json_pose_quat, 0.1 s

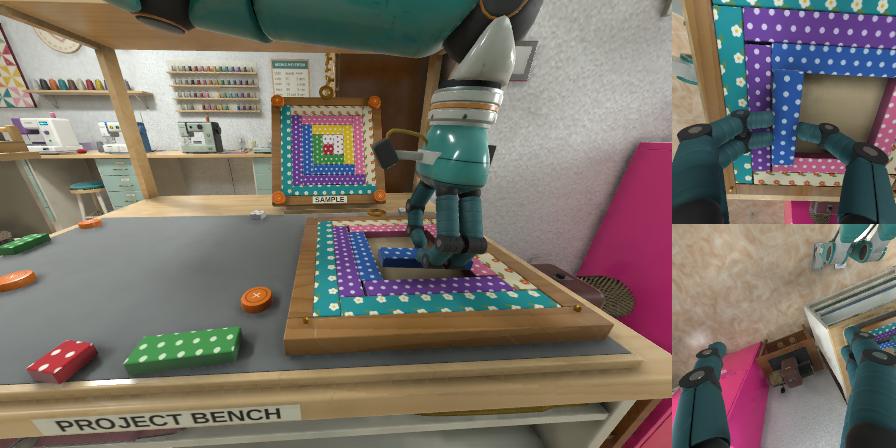R 294 -419 334, 0 0 -100, 0 100 0, 126, tips 0 -75 146, 12 74 147, -12 74 147. L 452 -3 54, -2 7 -100, 94 35 0, 21, tips 0 21 130, 12 -18 130, -12 -18 130. Base. Head 18 22. Camera 188 28 194, 88 28 -37, 30 -95 0
{"right": {"position": [0.294, -0.419, 0.334], "rotation": [0.001, 0.001, -1.000, 0.002], "gripper": 0.126, "thumb": [0.000, -0.075, 0.146], "index": [0.012, 0.074, 0.147], "middle": [-0.012, 0.074, 0.147]}, "left": {"position": [0.452, -0.003, 0.054], "rotation": [0.031, -0.570, -0.821, -0.024], "gripper": 0.021, "thumb": [0.000, 0.021, 0.130], "index": [0.012, -0.018, 0.130], "middle": [-0.012, -0.018, 0.130]}, "base": [0.000, 0.000, 0.000], "head": [0.309, 0.384]}

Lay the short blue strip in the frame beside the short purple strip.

{"left": {"position": [0.452, -0.002, 0.054], "gripper": 0.006, "thumb": [0.000, 0.015, 0.126], "index": [0.012, -0.013, 0.128], "middle": [-0.012, -0.014, 0.129]}}
